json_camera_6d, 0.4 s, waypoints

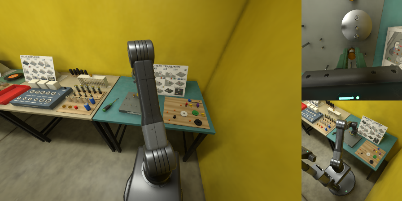R -48 -45 933, 0 73 69, 11 -68 72, 17. Base. Head 8 43. Camera 1527, 0 -72 -69
{"arm": {"position": [-0.048, -0.045, 0.933], "rotation": [-0.994, -0.077, 0.080, 0.111, -0.684, 0.721], "gripper": 0.017}, "base": [0.000, 0.000, 0.000], "head": [0.141, 0.759]}

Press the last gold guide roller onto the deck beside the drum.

{"arm": {"position": [-0.048, -0.034, 0.944], "rotation": [-0.994, -0.078, 0.080, 0.111, -0.685, 0.720], "gripper": 0.000}, "base": [0.000, 0.000, 0.000], "head": [0.140, 0.759]}
